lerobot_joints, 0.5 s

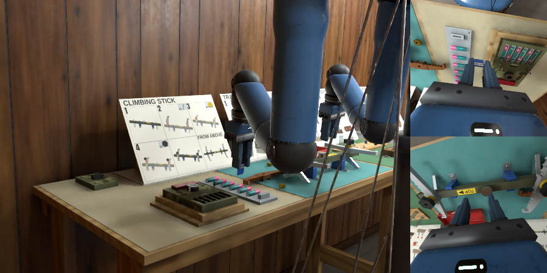R joints 35 -1 122 0 -111 -35, 377 -425 965, 15 -10 -98, 2 99 -10, 42. L joints -29 -7 125 1 -112 26, 352 62 943, 9 -6 -99, 6 100 -6, 23. Torso joints 749. Base. Camera -431 922 1226, 72 -67 -18, -67 -74 2
{"right_j1.pos": 35.2, "right_j2.pos": -0.6, "right_j3.pos": 122.1, "right_j4.pos": 0.1, "right_j5.pos": -111.1, "right_j6.pos": -34.6, "right_grip.pos": 44, "left_j1.pos": -28.9, "left_j2.pos": -7.3, "left_j3.pos": 125.1, "left_j4.pos": 0.7, "left_j5.pos": -111.6, "left_j6.pos": 26.2, "left_grip.pos": 24, "t1.pos": 749.4, "forward.pos": 0.0, "left.pos": 0.0, "turn_left.pos": 0.0}

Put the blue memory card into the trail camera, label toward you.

{"right_j1.pos": 35.2, "right_j2.pos": -0.6, "right_j3.pos": 122.0, "right_j4.pos": 0.1, "right_j5.pos": -111.1, "right_j6.pos": -34.6, "right_grip.pos": 44, "left_j1.pos": -7.9, "left_j2.pos": -6.5, "left_j3.pos": 120.8, "left_j4.pos": -0.1, "left_j5.pos": -112.1, "left_j6.pos": 6.0, "left_grip.pos": 0, "t1.pos": 749.4, "forward.pos": 0.1, "left.pos": 0.1, "turn_left.pos": 0.0}
